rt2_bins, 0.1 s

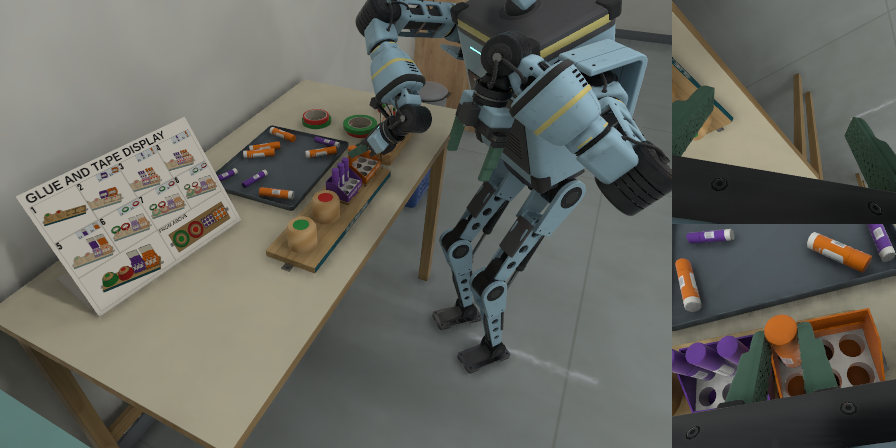R 482 -65 116, 53 -56 -64, -72 -69 1, 23. L 394 341 306, 20 1 -98, 0 100 1, 110. Base. Camera 893 1046 833, -23 -74 -64, -95 32 -3

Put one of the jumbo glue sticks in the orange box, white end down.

0 127 128 128 128 128 128 166 128 128 128 128 128 128 0 128 128 128
